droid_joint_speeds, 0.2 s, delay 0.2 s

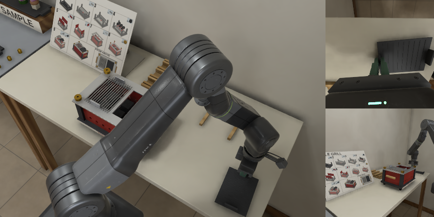R joints 30 54 83 0 43 -126, 485 -317 22, 0 1 -100, -99 -10 0, 6. Torso joints 533. Base. Camera -95 -343 984, 53 33 -78, 55 -84 2

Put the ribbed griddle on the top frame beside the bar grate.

[-0.02, -0.10, 0.03, 0.00, 0.07, 0.02, 1.00, 0.000, 0.000, 0.000, 0.00]
